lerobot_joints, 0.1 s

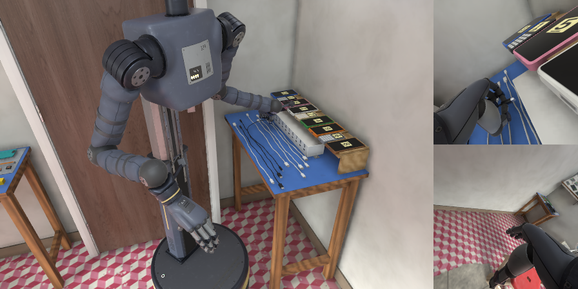R joints -28 13 17 131 29 -70 -14, 340 -300 179, 0 0 -100, 99 17 0, 96, tips 15 -12 123, 21 106 124, 4 106 125, -13 107 122, -28 104 102. L joints -28 12 41 83 -22 -78 114, 33 632 22, -10 21 -97, 78 -59 -21, 0, tips 17 -41 104, 19 -58 108, 6 -45 63, -10 -43 56, -22 -42 51. Torso joints 897. Base. Camera 752 -673 830, -55 64 -54, 78 62 -5
{"right_j1.pos": -27.6, "right_j2.pos": 13.2, "right_j3.pos": 17.0, "right_j4.pos": 131.4, "right_j5.pos": 28.5, "right_j6.pos": -70.5, "right_j7.pos": -13.9, "right_grip.pos": 100, "right_thumb_x.pos": 15.0, "right_thumb_y.pos": -12.1, "right_thumb_z.pos": 123.0, "right_index_x.pos": 21.1, "right_index_y.pos": 105.7, "right_index_z.pos": 124.2, "right_middle_x.pos": 3.9, "right_middle_y.pos": 106.4, "right_middle_z.pos": 125.3, "right_ring_x.pos": -12.6, "right_ring_y.pos": 106.8, "right_ring_z.pos": 121.6, "right_little_x.pos": -28.2, "right_little_y.pos": 104.4, "right_little_z.pos": 102.2, "left_j1.pos": -28.4, "left_j2.pos": 12.2, "left_j3.pos": 41.5, "left_j4.pos": 82.9, "left_j5.pos": -22.0, "left_j6.pos": -78.4, "left_j7.pos": 113.9, "left_grip.pos": 0, "left_thumb_x.pos": 17.3, "left_thumb_y.pos": -41.1, "left_thumb_z.pos": 103.6, "left_index_x.pos": 18.7, "left_index_y.pos": -57.8, "left_index_z.pos": 107.8, "left_middle_x.pos": 6.4, "left_middle_y.pos": -44.8, "left_middle_z.pos": 63.2, "left_ring_x.pos": -9.9, "left_ring_y.pos": -43.1, "left_ring_z.pos": 55.9, "left_little_x.pos": -21.8, "left_little_y.pos": -41.9, "left_little_z.pos": 51.1, "t1.pos": 897.4, "forward.pos": 0.0, "left.pos": 0.0, "turn_left.pos": 0.0}

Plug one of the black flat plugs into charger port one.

{"right_j1.pos": -27.7, "right_j2.pos": 13.2, "right_j3.pos": 17.0, "right_j4.pos": 131.4, "right_j5.pos": 28.6, "right_j6.pos": -70.4, "right_j7.pos": -14.0, "right_grip.pos": 100, "right_thumb_x.pos": 14.9, "right_thumb_y.pos": -12.0, "right_thumb_z.pos": 123.1, "right_index_x.pos": 21.1, "right_index_y.pos": 105.6, "right_index_z.pos": 124.3, "right_middle_x.pos": 3.9, "right_middle_y.pos": 106.3, "right_middle_z.pos": 125.3, "right_ring_x.pos": -12.6, "right_ring_y.pos": 106.7, "right_ring_z.pos": 121.6, "right_little_x.pos": -28.2, "right_little_y.pos": 104.3, "right_little_z.pos": 102.2, "left_j1.pos": -28.2, "left_j2.pos": 12.5, "left_j3.pos": 41.3, "left_j4.pos": 82.4, "left_j5.pos": -21.8, "left_j6.pos": -78.2, "left_j7.pos": 114.1, "left_grip.pos": 0, "left_thumb_x.pos": 22.2, "left_thumb_y.pos": -63.9, "left_thumb_z.pos": 85.4, "left_index_x.pos": 25.7, "left_index_y.pos": -29.3, "left_index_z.pos": 83.2, "left_middle_x.pos": 6.3, "left_middle_y.pos": -44.8, "left_middle_z.pos": 63.7, "left_ring_x.pos": -10.1, "left_ring_y.pos": -43.2, "left_ring_z.pos": 55.5, "left_little_x.pos": -21.4, "left_little_y.pos": -41.3, "left_little_z.pos": 52.0, "t1.pos": 897.5, "forward.pos": 0.1, "left.pos": 0.0, "turn_left.pos": 0.0}
